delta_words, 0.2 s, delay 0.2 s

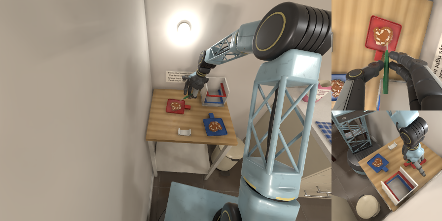R 165 701 726, -21 97 6, -6 -8 100, 10, tips 0 -19 176, 30 14 178, 0 15 178, -30 115 165. Camera 811, 0 77 64, 100 0 0

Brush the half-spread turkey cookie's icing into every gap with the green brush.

R left 2 down 6 away 18 tipaway 2 tipright 4 close 10t500505498i500497499m500495498r500494504
